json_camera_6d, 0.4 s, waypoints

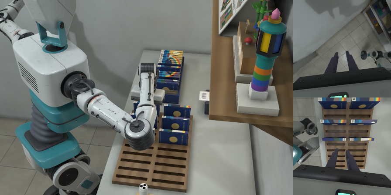R 7 101 1506, 1 79 62, 95 18 -24, 32. L -636 -420 2141, 1 78 62, 78 38 -50, 32. Base. Camera 1191, -1 -79 -62
{"right": {"position": [0.007, 0.101, 1.506], "rotation": [0.301, -0.592, 0.747, 0.953, 0.177, -0.244], "gripper": 0.032}, "left": {"position": [-0.636, -0.420, 2.141], "rotation": [0.630, -0.489, 0.603, 0.776, 0.383, -0.501], "gripper": 0.032}, "base": [0.000, 0.000, 0.000]}

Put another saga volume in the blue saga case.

{"right": {"position": [0.006, 0.093, 1.526], "rotation": [-0.516, -0.523, 0.679, 0.857, -0.326, 0.400], "gripper": 0.032}, "left": {"position": [-0.636, -0.420, 2.141], "rotation": [0.631, -0.489, 0.602, 0.776, 0.383, -0.501], "gripper": 0.032}, "base": [0.000, 0.000, 0.000]}
